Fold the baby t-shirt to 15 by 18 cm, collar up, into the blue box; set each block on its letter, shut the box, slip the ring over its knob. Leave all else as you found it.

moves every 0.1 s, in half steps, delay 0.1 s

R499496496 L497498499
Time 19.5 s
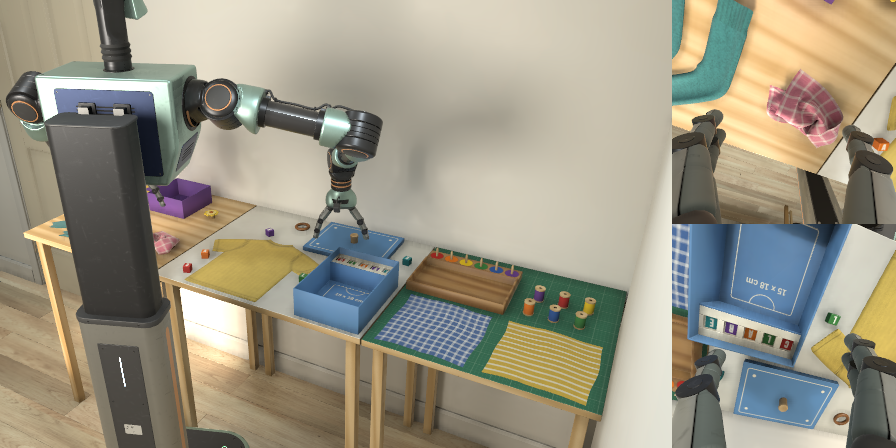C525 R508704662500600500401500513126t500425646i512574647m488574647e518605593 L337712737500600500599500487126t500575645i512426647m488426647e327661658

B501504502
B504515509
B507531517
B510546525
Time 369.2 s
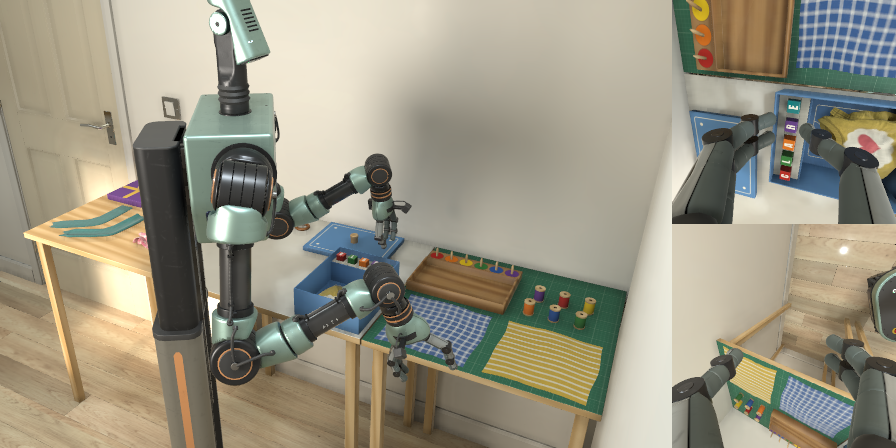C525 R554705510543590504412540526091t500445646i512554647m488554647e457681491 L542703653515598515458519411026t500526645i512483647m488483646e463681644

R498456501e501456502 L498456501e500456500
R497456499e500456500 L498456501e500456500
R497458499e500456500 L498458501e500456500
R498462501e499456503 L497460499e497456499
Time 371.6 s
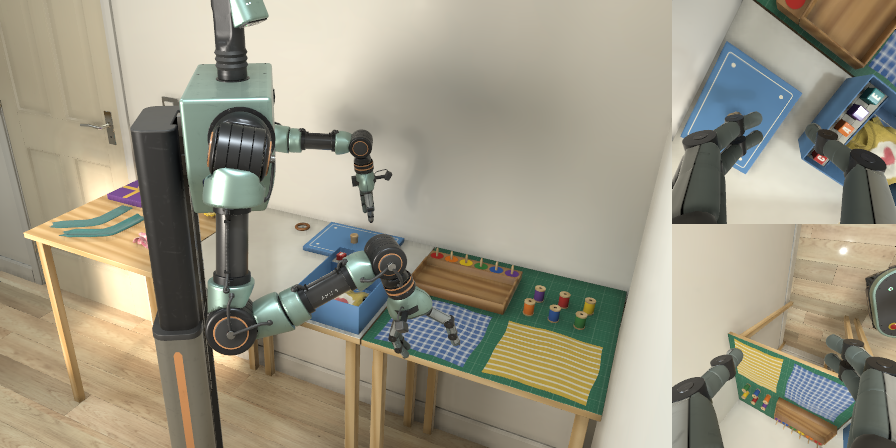C525 R554691511543590504412540526091t500445646i512554647m488554647e456665492 L531702694513599505510504401047t500533645i512468646m488469646e444636692

L473540563497472497500
L473546561499472498500
L472550559501472497500
L473554554503472497500
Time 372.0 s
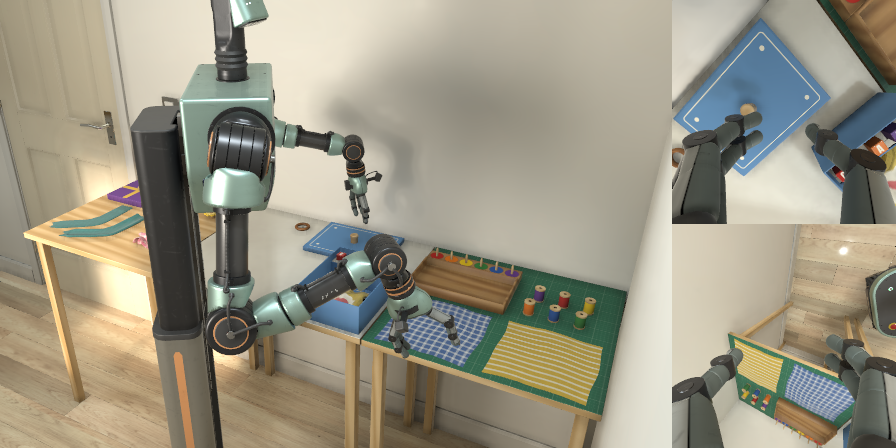C525 R554691511543590504412540526091t500445646i512554647m488554647e456665492 L525711709514599504531500405047t500533645i512468646m488469646e441632694

L472554548503474497500
L477552542501478497500
L482540532501482497500
L487528522502486499500
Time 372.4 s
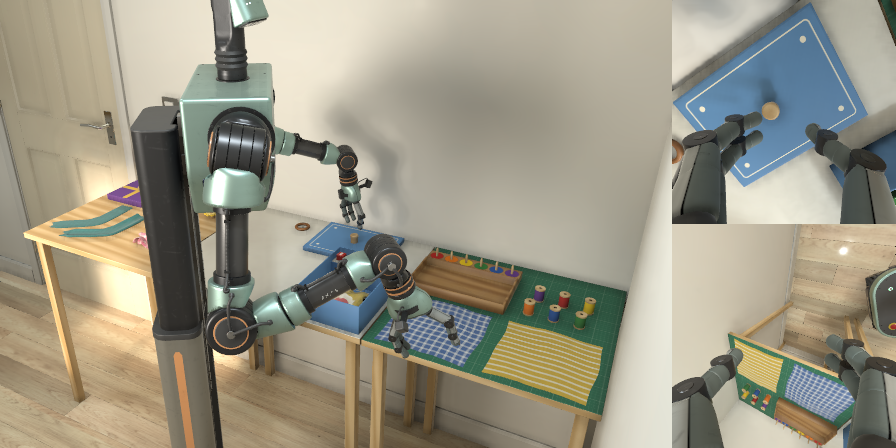C525 R554691511543590504412540526091t500445646i512554647m488554647e456665492 L520723719515599508548500412047t500533645i512468646m488469646e441635691

L491512512
L495502504502498499500
hold
hold
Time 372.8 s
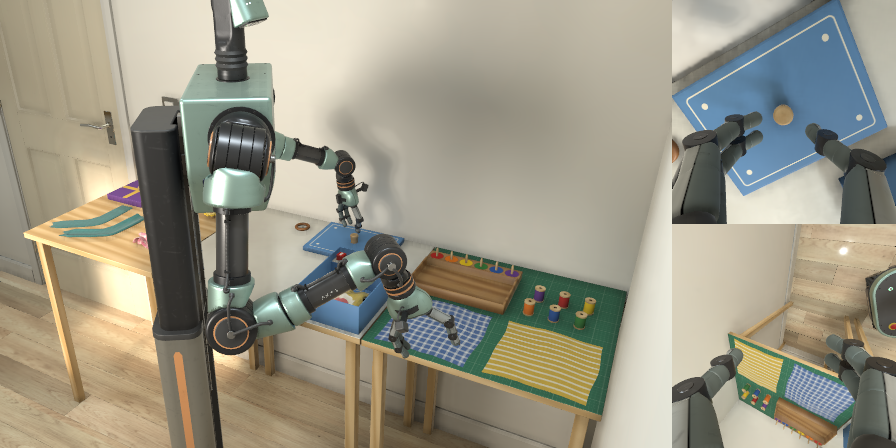C525 R554691511542590504412540526091t500445646i512554647m488554647e456665492 L518727723515598509553500415047t500533645i512468646m488469646e442638690

L499498498
hold
L499502498
L501506497
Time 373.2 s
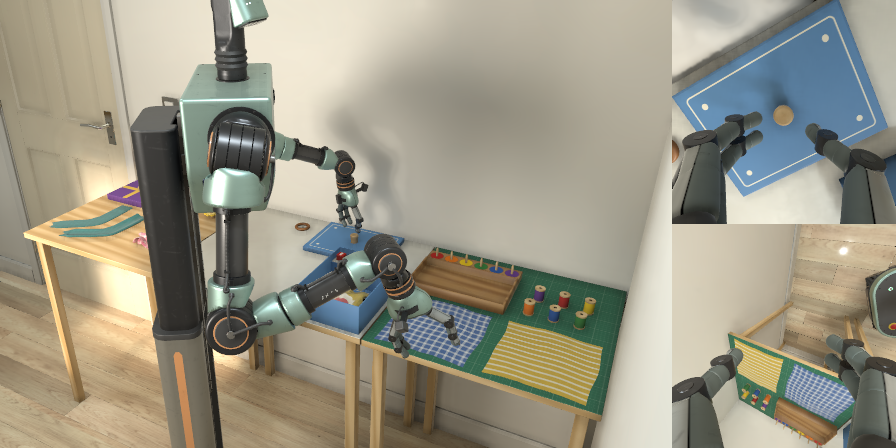C525 R554691511543590504412540526091t500445646i512554647m488554647e456665492 L519727723515598510553500415047t500533645i512468646m488469646e442638690

L502514499
L504520499
L504524501
L503524501
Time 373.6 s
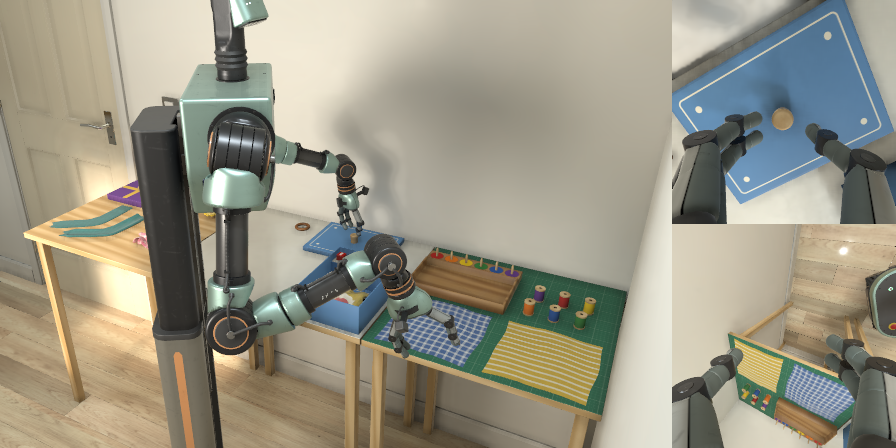C525 R554691511543590504412540526091t500445646i512554647m488554647e456665492 L519730723515598509553500415047t500533645i512468646m488469646e444640688

L503524501
L503524501
L503522501
L502520499
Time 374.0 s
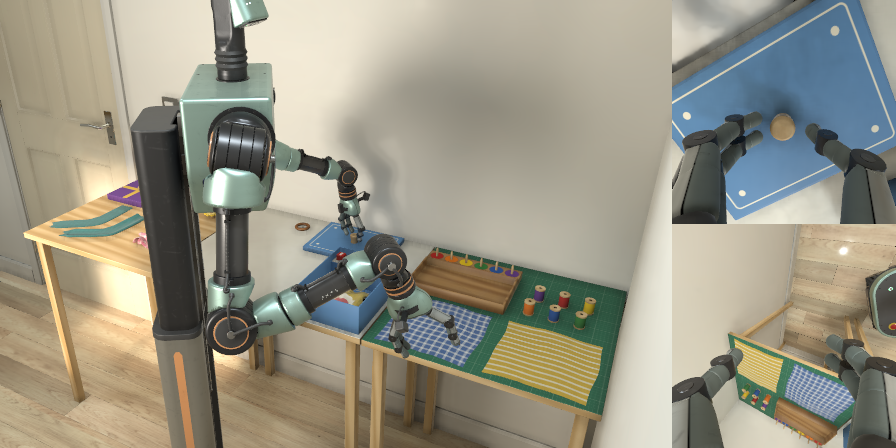C525 R554691511543590504412540526091t500445646i512554647m488554647e456665492 L520737724515598509553500415047t500533645i512468646m488469646e448644684

L501512497
L499504498
hold
hold
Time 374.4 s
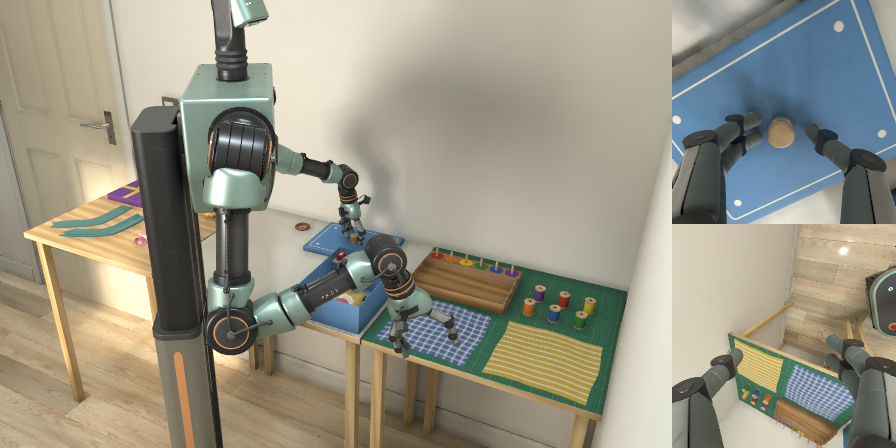C525 R554691511543590504412540526091t500445646i512554647m488554647e456665492 L521739723515598509553500415047t500533645i512468646m488469646e450646683

hold
Lt500495500i500505500m500505500
hold
Lt500495500
Lt500495500i500505500m500504500
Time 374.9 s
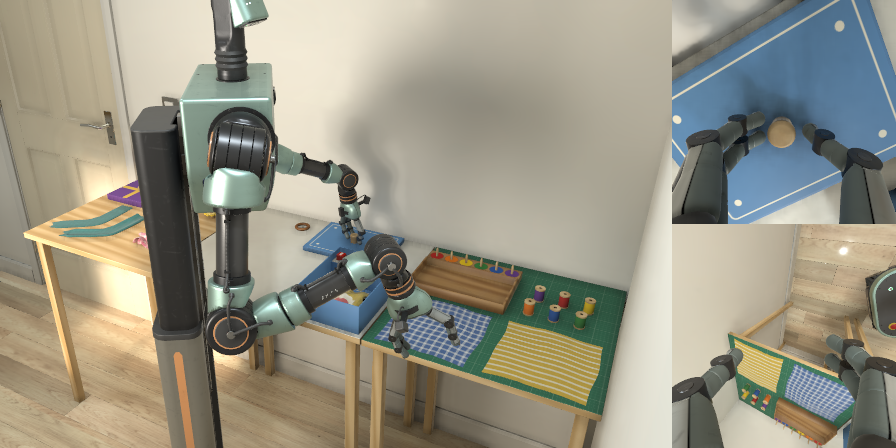C525 R554691511542590504412540526091t500445646i512554647m488554647e456665492 L521739723515598509553500415039t500529645i512472646m488473646e450646683

Lt500495500i500505500m500504500
Lt500495500m500504500
Lt500495500i500505500m500504500
Lt500495500i500504500m500504500
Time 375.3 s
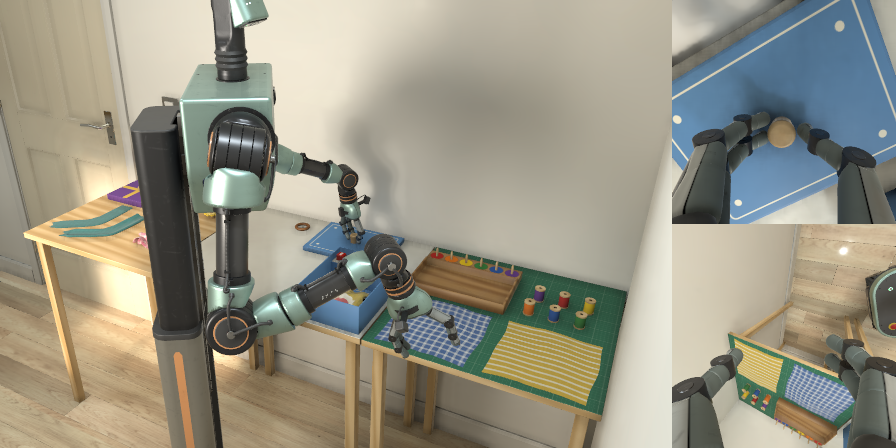C525 R554691511543590504412540526091t500445646i512554647m488554647e456665492 L521739723515598509553500415029t500523645i512477646m488477646e450646683

Lt500495500i500504500m500504500
Lt500495500i500504500m500504500
Lt500501500i500505500m500499500
Lt500496498i500503499m500503499
Lt500487495i500508497m500509497
Lt500483493i500510496m500512496
hold
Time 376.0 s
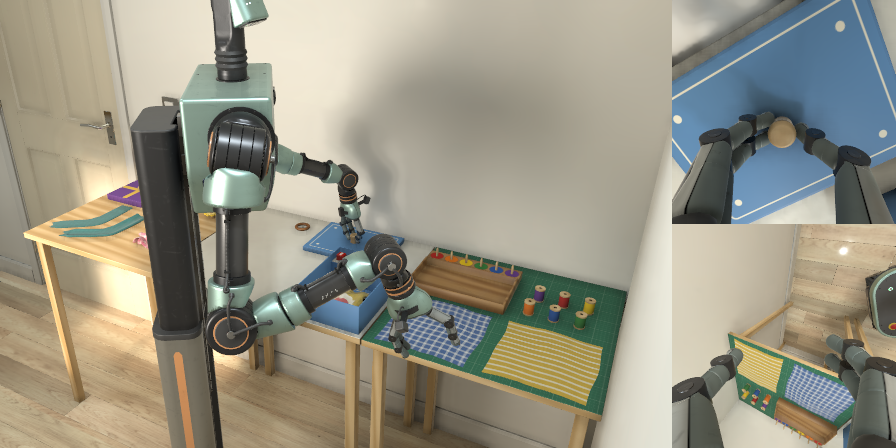C525 R554691511543590504412540526091t500445646i512554647m488554647e456665492 L521739723515598509553500415020t500518645i512482646m488480646e450646683

Lt500485494i500511496
Lm500512496
Lt500485494
Lt500484494i500512496
Lt500484493m500513496
hold
Lt500483493i500513495
hold
Lm500514495
Lt500482492i500514495
hold
hold
Lt500481492i500515495m500515495
Lt500481491i500515494
Lt500480491m500516495
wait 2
L499488496
L497482497
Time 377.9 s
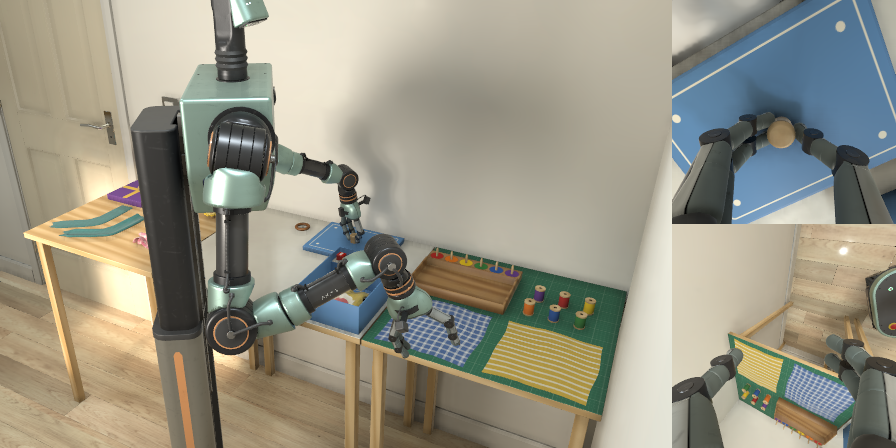C525 R554691511543590504412540526091t500445646i512554647m488554647e456665492 L521739723515598509553500415019t500517645i512482646m488481646e450646683

L497476499
L497472499
L499466496
L496462495500498500500
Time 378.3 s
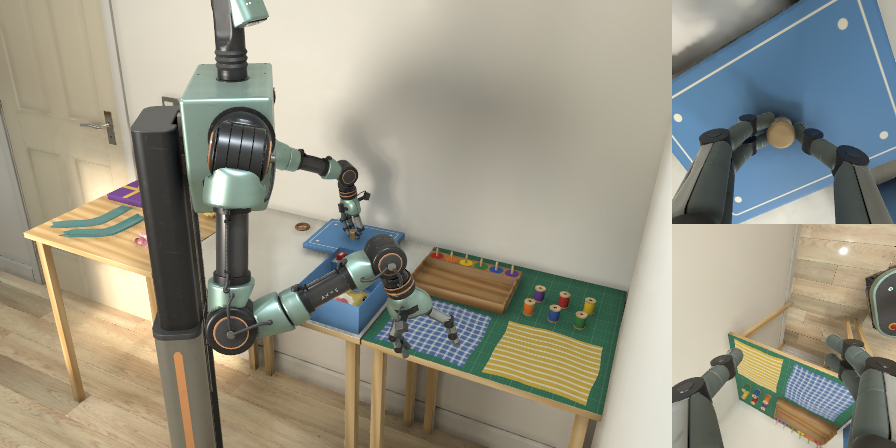C525 R554691511543590504412540526091t500445646i512554647m488554647e456665492 L520735723515598510553500415019t500517645i512482646m488481646e448644685

L496456495
L495454493500500500500
L496446489500502500500
L495442485500504500500
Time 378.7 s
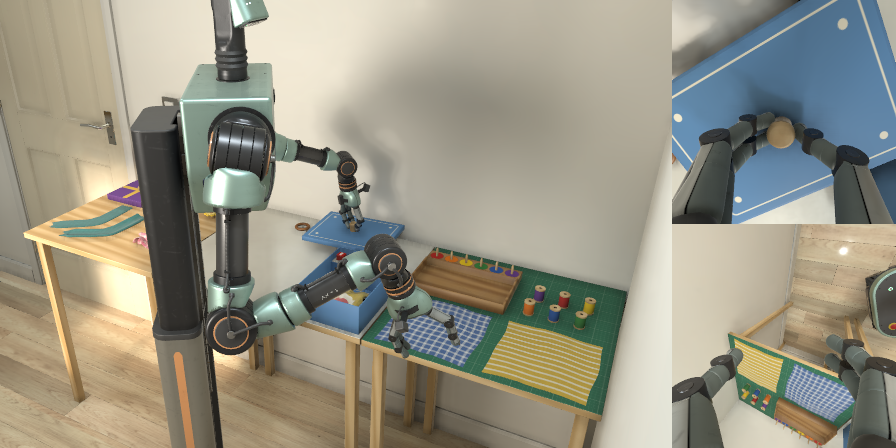C525 R554691511542590504412540526091t500445646i512554647m488554647e456665492 L520726723515598510554500416019t500517645i512482646m488481646e443639689

L495440480500506500500
L493444475500506500500
L494454472500508500500
L494466470498512501500
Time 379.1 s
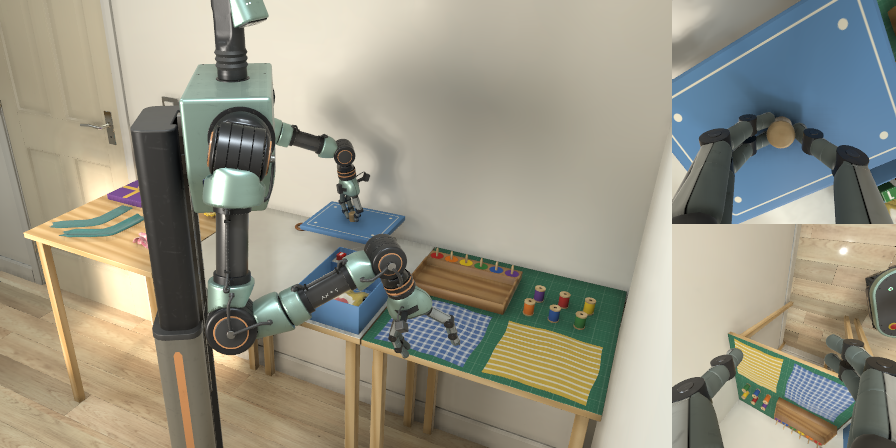C525 R554691511543590504412540526091t500445646i512554647m488554647e456665492 L519715719515598510550501413019t500517645i512482646m488481646e439628696

L495476468498518501500
L494482466500522500500
L495488463499526498500
L494488460500526500500
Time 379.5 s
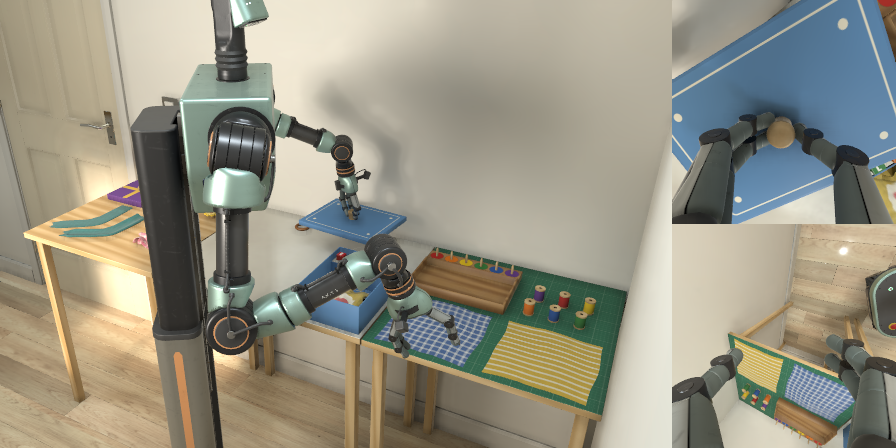C525 R554691511542590504412540526091t500445646i512554647m488554647e456665492 L518711712516598507538500408019t500517645i512482646m488481646e437621700

L495488457500526500500
L497490455500526500500
L496490453500526500500
L495490451500528500500
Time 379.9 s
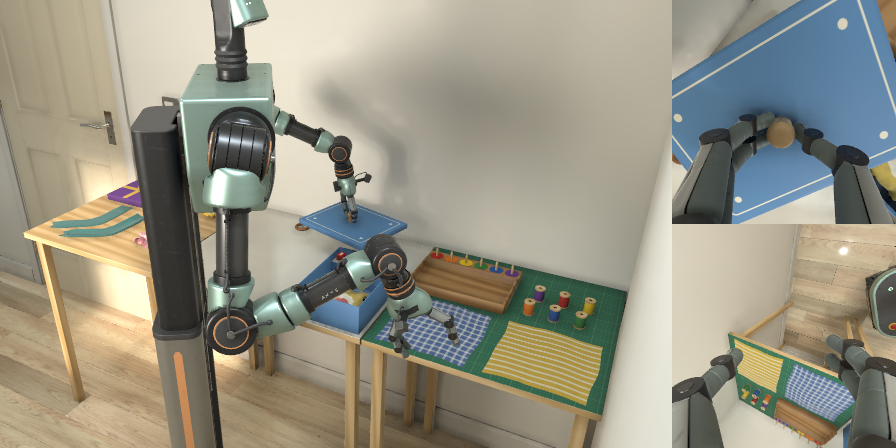C525 R554691511543590504412540526091t500445646i512554647m488554647e456665492 L518710703517598504520500402019t500517645i512482646m488481646e436617701

L496492453500526500500
L498494452498526501500
L498494452498526501500
L496496453500526500500
